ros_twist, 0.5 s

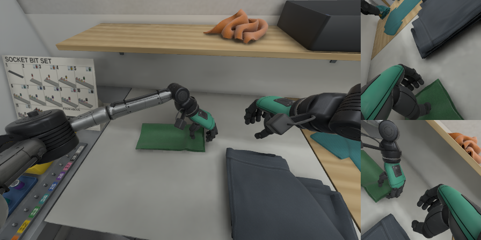R 442 -151 984, 16 5 -99, 93 34 17, 32, tips 15 23 125, 21 70 125, 4 71 125, -13 71 122, -27 72 110. L 504 -11 836, 4 9 -99, -5 99 9, 42, tips 15 -18 124, 21 -76 125, 4 -76 125, -13 -76 122, -28 -78 109. Base. Head 8 38. Camera 141 12 1295, 70 11 -71, 14 -99 -2

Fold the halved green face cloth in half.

right_twist: {linear: {x: 0.000, y: 0.000, z: 0.000}, angular: {x: 0.00, y: 0.00, z: 0.00}}
right_gripper: {position: 0.032}
right_thumb: {thumb_x: 0.000, thumb_y: 0.000, thumb_z: 0.000}
right_index: {index_x: 0.000, index_y: 0.000, index_z: 0.000}
right_middle: {middle_x: 0.000, middle_y: 0.000, middle_z: 0.000}
right_ring: {ring_x: 0.000, ring_y: 0.000, ring_z: 0.000}
right_little: {little_x: 0.000, little_y: 0.000, little_z: 0.000}
left_twist: {linear: {x: 0.001, y: -0.004, z: 0.013}, angular: {x: 0.00, y: 0.00, z: 0.00}}
left_gripper: {position: 0.050}
left_thumb: {thumb_x: 0.000, thumb_y: 0.010, thumb_z: 0.000}
left_index: {index_x: 0.000, index_y: -0.008, index_z: 0.000}
left_middle: {middle_x: 0.000, middle_y: -0.009, middle_z: 0.000}
left_ring: {ring_x: 0.000, ring_y: -0.010, ring_z: 0.000}
left_little: {little_x: 0.000, little_y: -0.009, little_z: 0.000}
cmd_vel: {linear: {x: 0.000, y: 0.000}, angular: {z: 0.000}}
head: {pan: 0.00, tilt: 0.00}
